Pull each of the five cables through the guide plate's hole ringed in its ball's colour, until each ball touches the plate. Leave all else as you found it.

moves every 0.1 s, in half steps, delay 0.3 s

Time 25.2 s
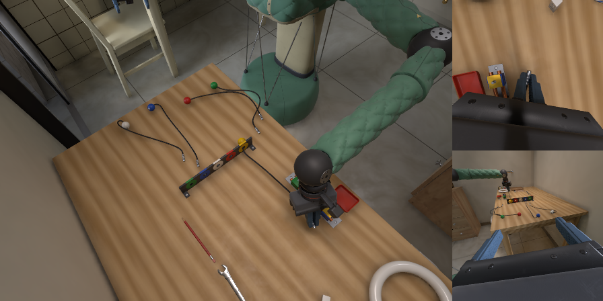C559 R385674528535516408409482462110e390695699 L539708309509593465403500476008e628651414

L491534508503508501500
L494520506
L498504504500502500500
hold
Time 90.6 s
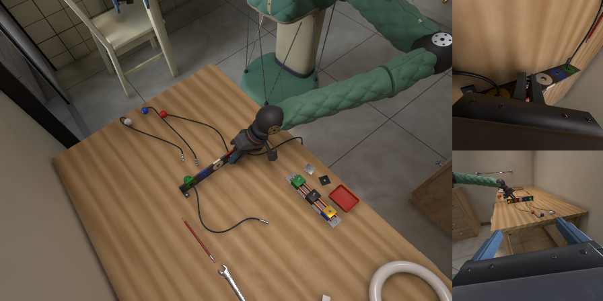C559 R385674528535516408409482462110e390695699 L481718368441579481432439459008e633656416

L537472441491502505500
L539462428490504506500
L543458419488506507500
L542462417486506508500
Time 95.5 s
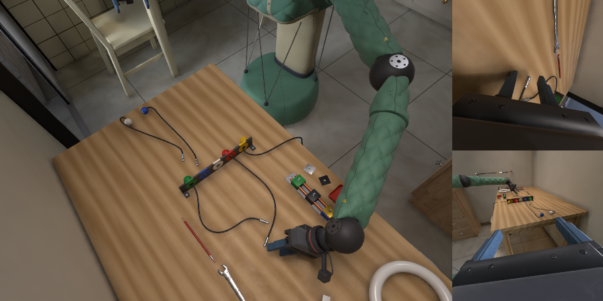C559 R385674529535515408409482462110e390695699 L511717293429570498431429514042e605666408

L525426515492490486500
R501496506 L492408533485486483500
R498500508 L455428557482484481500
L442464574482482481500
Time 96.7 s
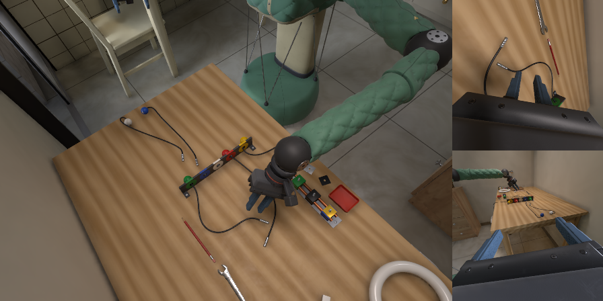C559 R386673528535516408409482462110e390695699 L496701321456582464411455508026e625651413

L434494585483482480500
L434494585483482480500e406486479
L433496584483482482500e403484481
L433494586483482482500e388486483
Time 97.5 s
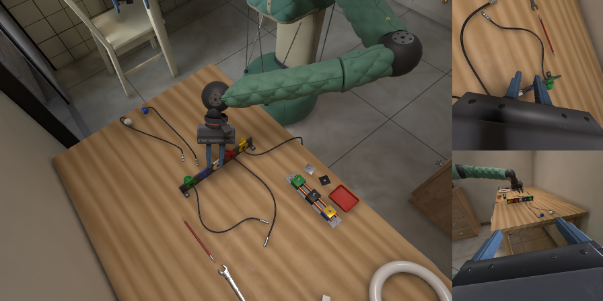C559 R385673528535515408409482462110e390695700 L468699356490576436402480491026e598645406

L445518572484482481500
L456538559484484481500
L477552532487488487500
L494552513493492492500
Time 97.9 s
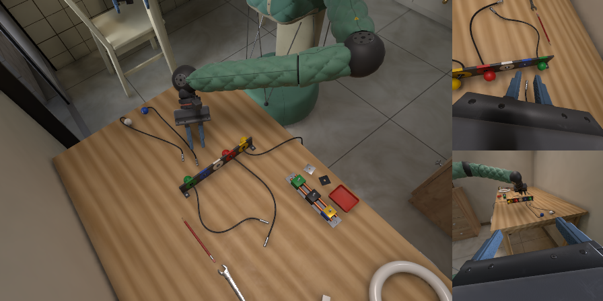C559 R385674528535515408409482462110e390696699 L453700374509567427402492480026e573642406

L504530500496496498500
hold
L501496502500500500500
L501496502
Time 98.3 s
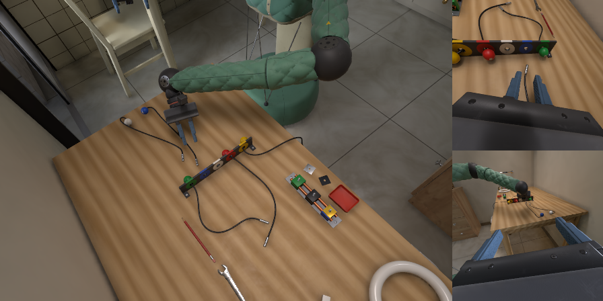C559 R385674529535515408409482462110e390695699 L447708382522560423404499472026e557646407

L503502498
L508516486500506500500e500502500
L512528477500510500500e506506499
R503496501 L511530479501510502500e508516498
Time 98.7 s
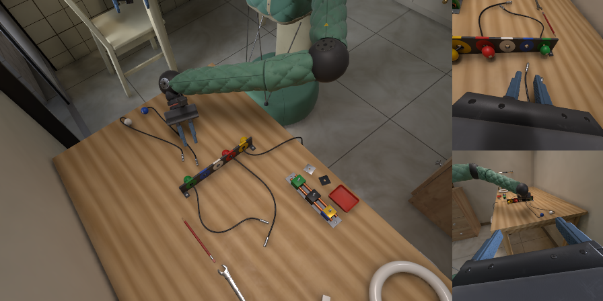C559 R385674529535515408409482462110e390695700 L447710382523558422404500471026e556647407

L508528486
L505522492500502500500
L502520496
L502512499
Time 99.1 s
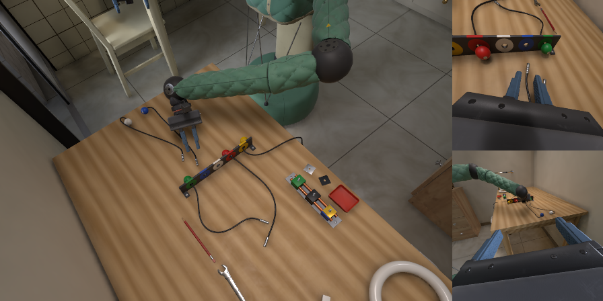C559 R385674529535515408409482462110e390695700 L448716379519559421403500476026e559648407

L502504499
hold
L503496501500500500474
hold
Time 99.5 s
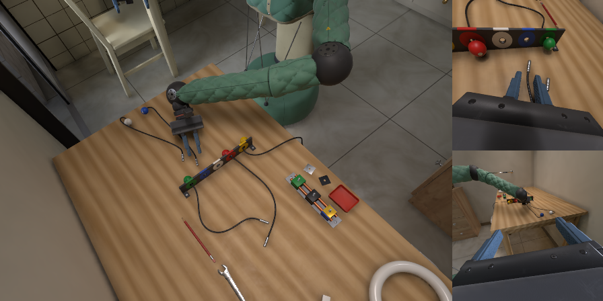C559 R385674529535515408409482462110e390695700 L449720378519559421403500477026e559650407

hold
L502498499
hold
hold
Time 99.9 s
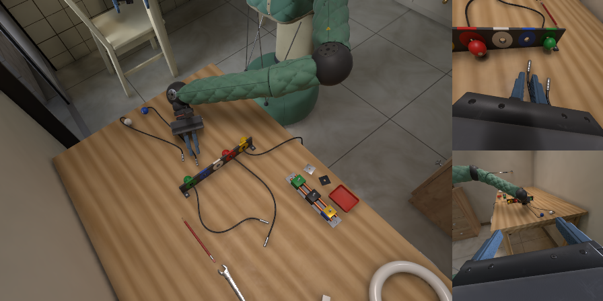C559 R385674529535515408409482462110e390695700 L449720378519559421403500477005e559650407

hold
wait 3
L506498499
hold
hold
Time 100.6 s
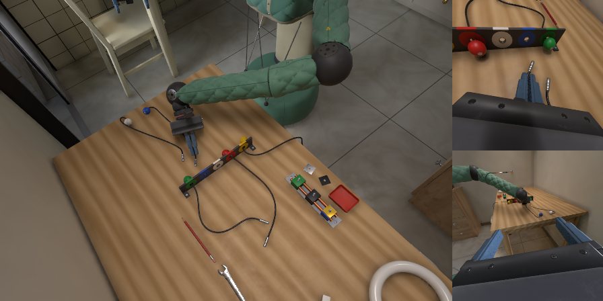C559 R385674529535515408409482462110e390695700 L449720378519559421403500477004e559650407

hold
L501476497500492500500
L501458495500482500500
L498454492501472502500e454488509
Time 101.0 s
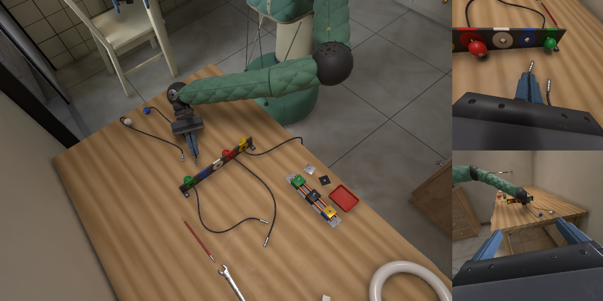C559 R385674529535515408409482462110e390695700 L449720377519559421403500477004e559650407

L498468489500466500500e440486512
L497480488500464500500e435478515
L496492486500464500500e430476519
L496496486500466500500e428484520
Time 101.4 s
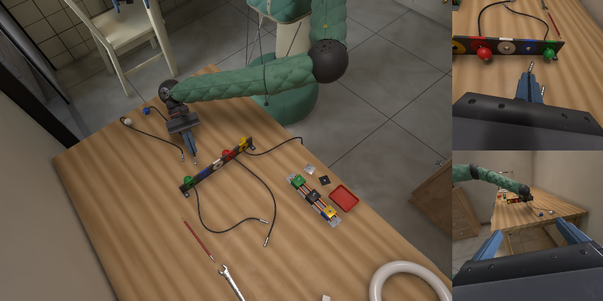C559 R385674529535515408409482462110e390695700 L448713376530559425407500463004e555648407

L497498488500466500500e433486521
L502500487500472500500e440486520
L506504487500478500500e452488517
L513510483500482500500e463488515
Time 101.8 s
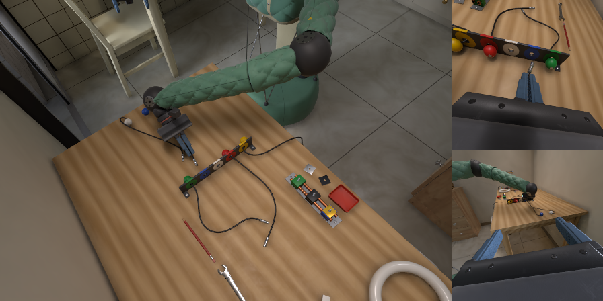C559 R385674529535515408409482462110e390695700 L447712373549559435420500440003e544642410

L515514482500486500500e471504510
L511510487e478512506
hold
hold
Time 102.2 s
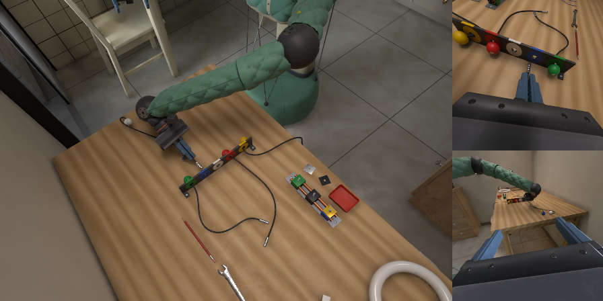C559 R385674529535515408409482462110e390695700 L448714370558559443430501429003e536637413

hold
hold
L503498501
L503498501500502500500
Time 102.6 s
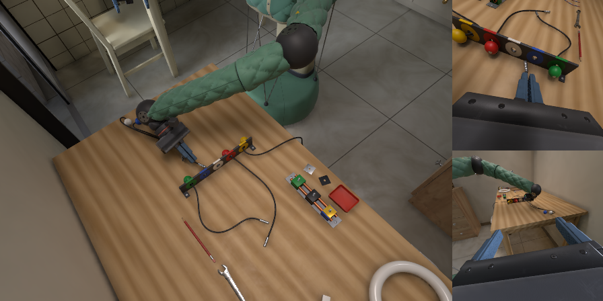C559 R385674529535515408409482462110e390695700 L449715369560558445432501427003e535638414

L502496499498508501500
L498496497498512501500
L498496497500514500500
L500496496500514500500
L501496497500514500500
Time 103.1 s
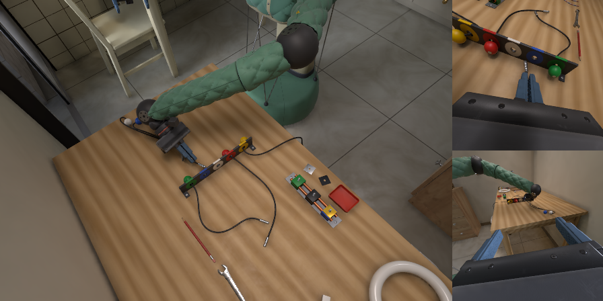C559 R385674529535515408409482462110e390695700 L449715369559558444431500427003e536637413

L501496497499514498500
L500498496499514498500
L501496495500514500500
L500496496500514500500
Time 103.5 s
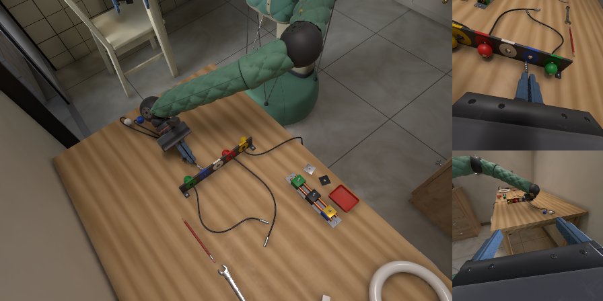C559 R385674529535515408409482462110e390695700 L448715368553558438424500435003e538636413

L501496497500510500500
hold
L502498499498502501500
hold
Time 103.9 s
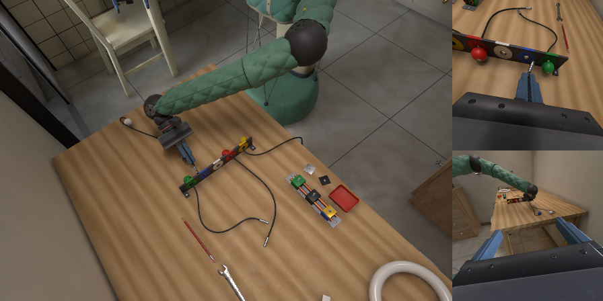C559 R385674529535515408409482462110e390695700 L448715367547557433418500443003e540634412

L503496501500500500500
hold
L507498503501496502500
L513502506501494502500
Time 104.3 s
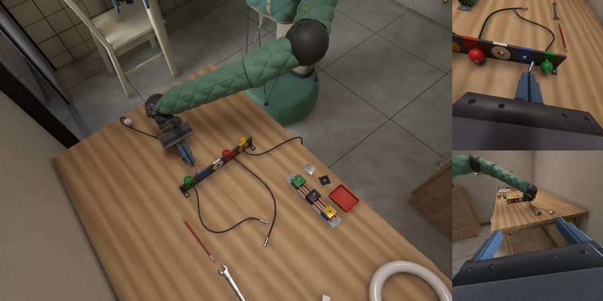C559 R385674529535515408409482462110e390695700 L448715367544557431416500446003e541634412

L516502507504492502500
L516500507504492502500
L516500507504490502500
L516502507503492501500
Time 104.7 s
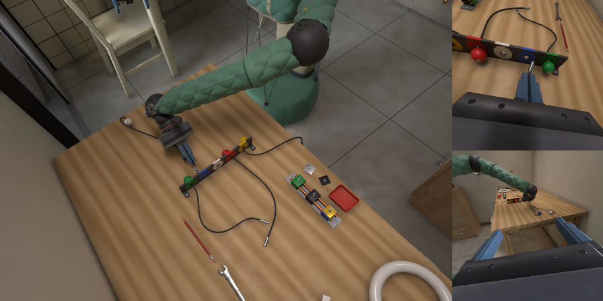C559 R385674529535515408409482462110e390695700 L449715367546558432417500444003e541634412

L512500505501494502500
hold
hold
hold
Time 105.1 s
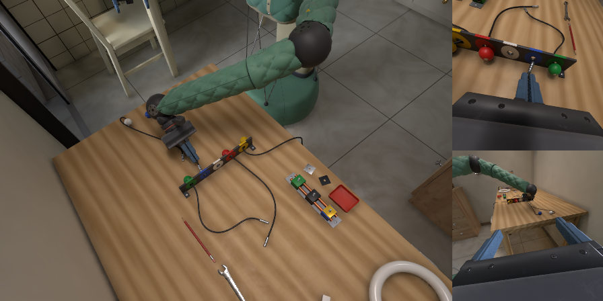C559 R385674529535515408409482462110e390695700 L451715369549560437421500439003e543635411

L507494491
L510492482
L512492477
L513496478
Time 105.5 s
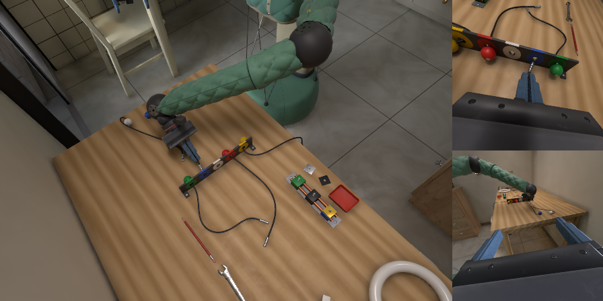C559 R385674529535515408409482462110e390695700 L452716369549560437421500438003e543635411

L515498477
L515498475
L513496476
L513496478500500500519
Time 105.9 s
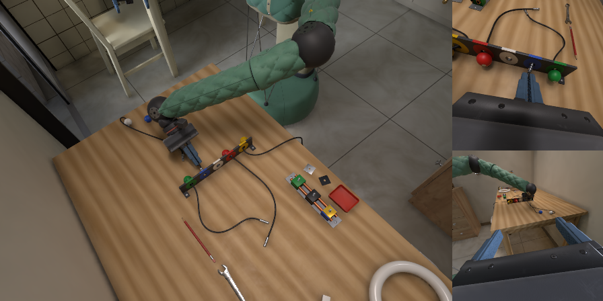C559 R385674529535515408409482462110e390695700 L454715365549560437421500438003e545635411

L511498487
hold
hold
hold
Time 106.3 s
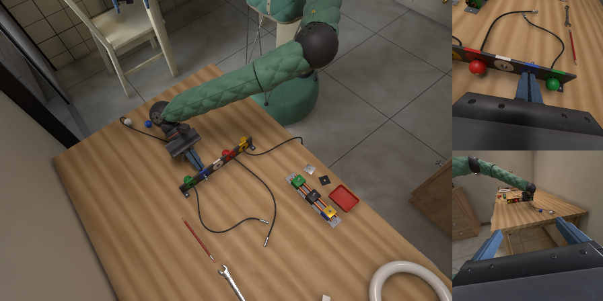C559 R385674529535515408409482462110e390695700 L456715360549560437421500438006e547636410

hold
L501494502500500500514
L497470502e485488506
L495448503502502503500
L500452500508506514500
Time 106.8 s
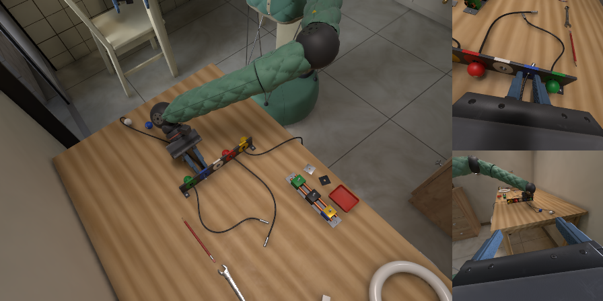C559 R385674529535515408409482462110e390695700 L457715359549560437421500438022e547636410

L510476497514508524500
L514488492517510529500
L512492493518512531500
L510492494518512531500
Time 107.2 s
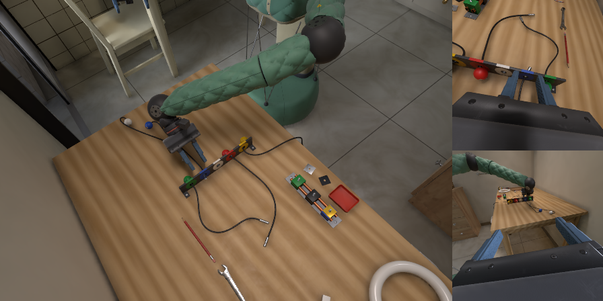C559 R385674529535515408409482462110e390695700 L456707360544565438420497440036e550631410

L511494496518512531500
L511494496518512531500
L512494493517512532500e562516495
L510492494518512534500
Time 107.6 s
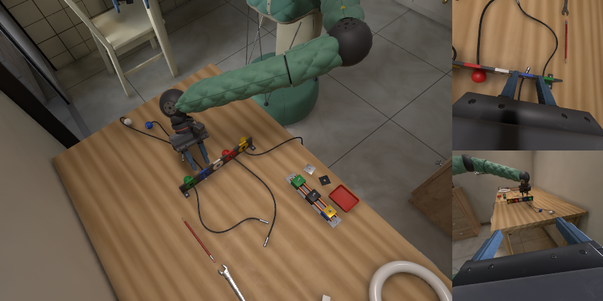C559 R385674529535515408409482462110e390695700 L458706358523580445417487446036e566632407

L510492494518512531500
L510494494518512531500
L510494497518512531500
L510494497518512531500
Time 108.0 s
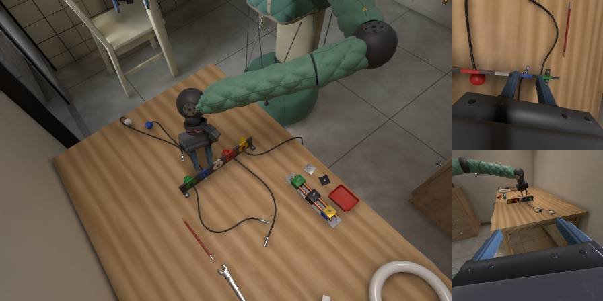C559 R385674529535515408409482462110e390695700 L459705357502588453417476450036e582635406

L510494494518512531500
L509494495518512531500
L510494497518512531500
L509492495517512532500e538524505
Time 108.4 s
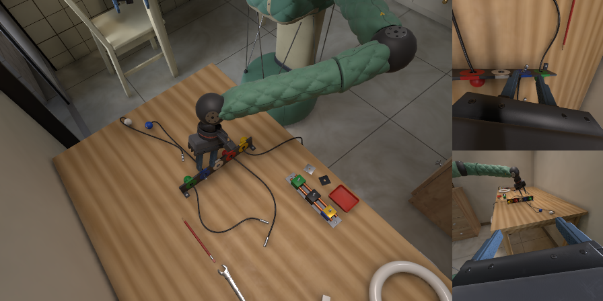C559 R385674529535516408409482462110e390695700 L461704356476592468420462454036e595640407

L509494495519512533500e536524506
L508492498519512533500
L508498498518512531500
L505516497515510529500
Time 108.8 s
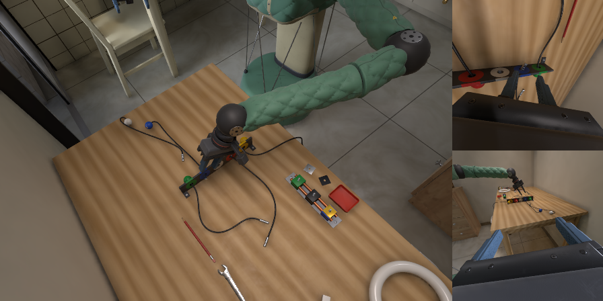C559 R385674528535516408409482462110e390695700 L463703355453587483425451455036e607646408

L502538496514508527500
L499550498511506519500
L500544500506504510500
L499524503503502505500
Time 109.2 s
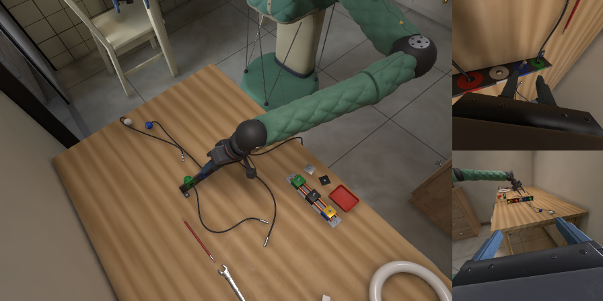C559 R385674529535516408409482462110e390695700 L464704354437577496432442454036e614652409

hold
hold
L501496502
L501498502
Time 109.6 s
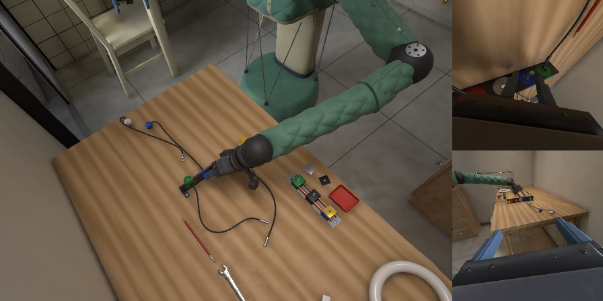C559 R385674528535516408409482462110e390695699 L464713353430571502437439453036e615658410

hold
L499496503
L498496504
hold
hold
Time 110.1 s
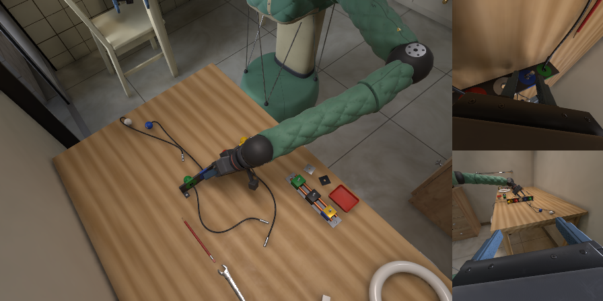C559 R385674528535516408409482462110e390695700 L464714353429571502437439453036e615658410

hold
L488502500500502500494
L477508497
L476514495
L485512495
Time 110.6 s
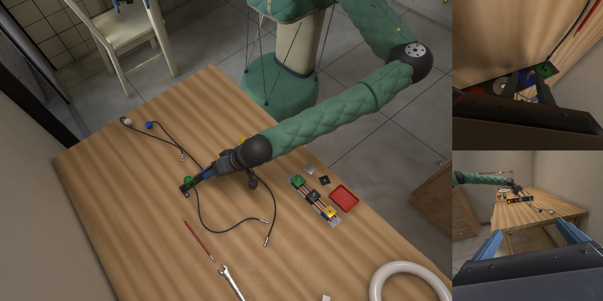C559 R385674528535516408409482462110e390695700 L463714354429571502437439453036e615658410

L493506497
hold
hold
L501496502498500501470
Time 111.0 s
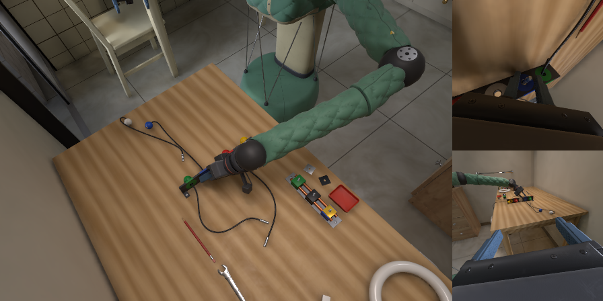C559 R385674528535516408409482462110e390695699 L459717352430571503436439453030e610659408

hold
R501498502
hold
L497490502
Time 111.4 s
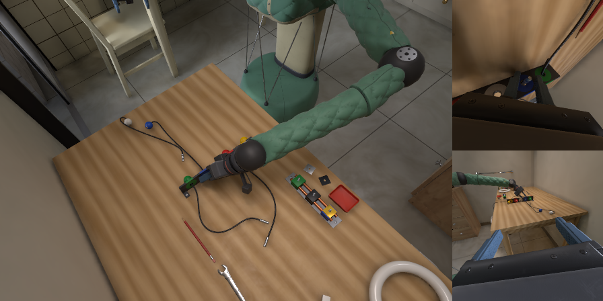C559 R385674528535516408409482462110e390695700 L459717352429571503437438453030e610659408

hold
hold
hold
hold
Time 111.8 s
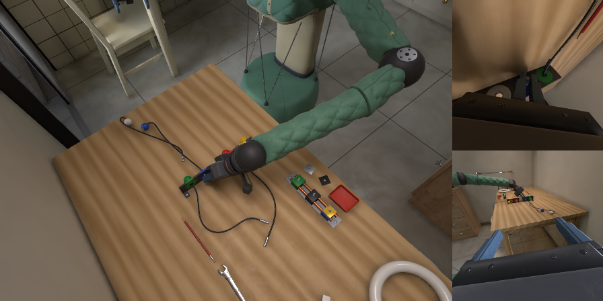C559 R385674528535516408409482462110e390695700 L459718352430571503436439454008e610660409

hold
L508490486
L519490470
L526484454498500501500
L528480449497502499500
L529470436492506498500e475494494
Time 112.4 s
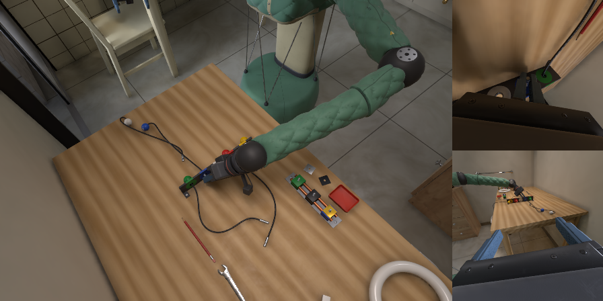C559 R385674528535516408409482462110e390695700 L460718351430571503436439454008e610660408

L532462425489508497500
L534456420489510497500
L534456420489508497500
L533452418489506497500
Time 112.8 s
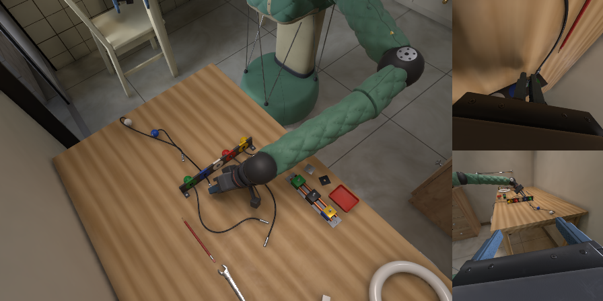C559 R385674528535516408409482462110e390695700 L465714340430571503435438457008e609659408

L533450418488506495500
L530450422486504497500
L530450422486502497500
L530450422488502495500
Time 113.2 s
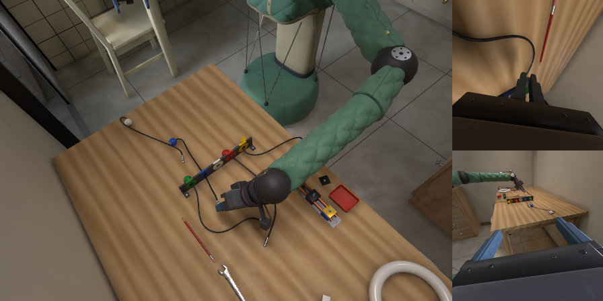C559 R385674528535516408409482462110e390695700 L473704320432573502430436467008e604658407

L530448422488502495500
L530450429486502497500
L531452435488500495500
L533454455490496494500
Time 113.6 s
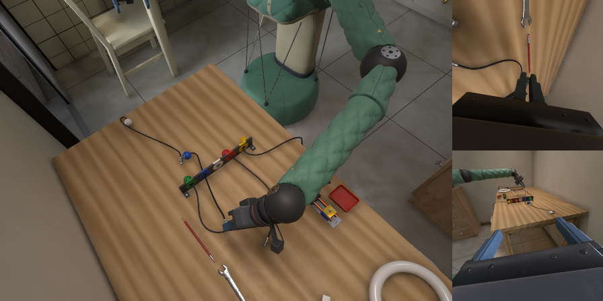C559 R385674528535516408409482462110e390695700 L480695303434575497428436475008e595655406

L535458477491494496500
L542462492492492498500
L543464498495492499500
L539464500496492498500e517482501
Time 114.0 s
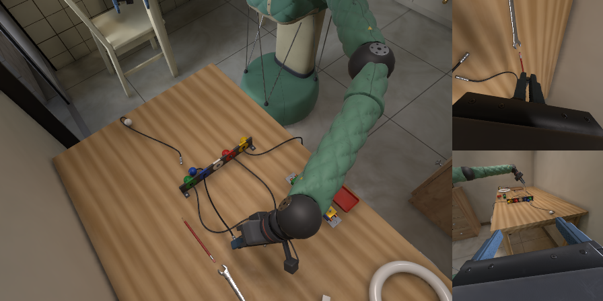C559 R385674528535516408409482462110e390695700 L486686291437577491426436480008e586651405

L538464501496492498500
L542468512496488498500
L550476526498484497500
L561482543499480498500
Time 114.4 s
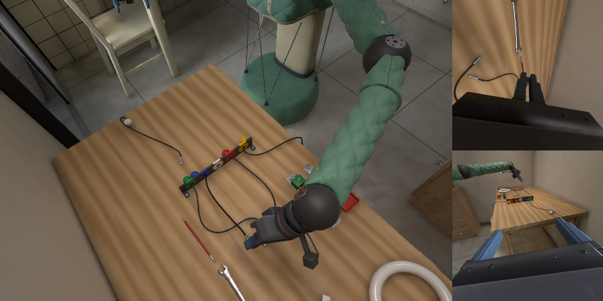C559 R386673528535516408409482462110e390695700 L494680290438577485426436478008e594647406

L569486557500476500500
L574488566501474502500
L571488569501474502500
L570492570501472502500
